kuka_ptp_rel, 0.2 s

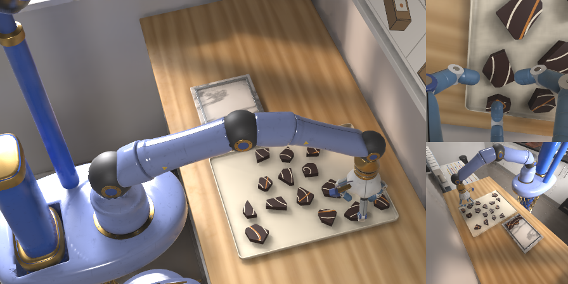R joints 12 65 0 51 0 65 -81, 672 -128 888, -1 0 -100, 36 93 -1, 50, tips 0 -33 134, 29 17 135, -29 17 134. Torso joints 578. Base. Camera 118 -1040 2428, 12 63 -77, 96 -28 -8

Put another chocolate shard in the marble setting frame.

PTP_REL {A1 -0.10, A2 0.09, A3 -0.01, A4 0.05, A5 0.00, A6 -0.14, A7 0.10}
GRIP(53.4)
SET_thumb({thumb_x 0.0, thumb_y -1.9, thumb_z 2.0})
SET_index({index_x 1.9, index_y 0.8, index_z 2.0})
SET_middle({middle_x -1.1, middle_y 0.4, middle_z 1.9})
